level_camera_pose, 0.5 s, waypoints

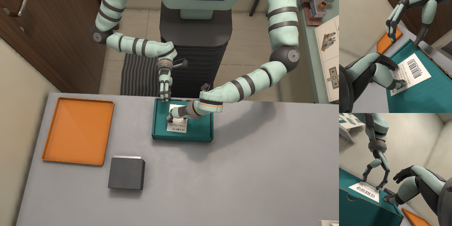R -20 807 347, 7 55 -83, -20 -81 -55, 48, tips 13 9 104, 18 70 105, 4 70 105. L 25 833 275, 1 100 0, 100 -1 8, 40, tips 12 -16 104, 17 -67 106, 3 -70 108. Base. Camera 1779, -1 94 33, 100 1 0
R495702337507555417480419445048t500500500i500500500m500500500 L506708319501600500600499508040t500500500i500500500m500500500 B500500500

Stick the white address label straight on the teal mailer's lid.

R474694330507554416480419446060t500494500i500506500m500506500 L508709330500600500599500511034t499501500i501504499m501506498
